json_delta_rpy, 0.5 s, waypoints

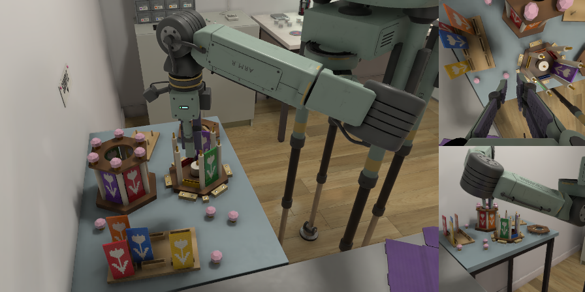R 627 -62 197, -1 0 -100, -70 -71 1, 18. Base. Camera 958 420 617, -53 -61 -59, -76 66 -1

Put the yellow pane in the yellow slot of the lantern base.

{"arm": {"position": {"x": 121.7, "y": 118.3, "z": -32.8}, "rotation": {"roll": 0.6, "pitch": -0.4, "yaw": 12.0}}, "base": {"forward": 0.0, "left": 0.1, "turn_left": 0.0}}
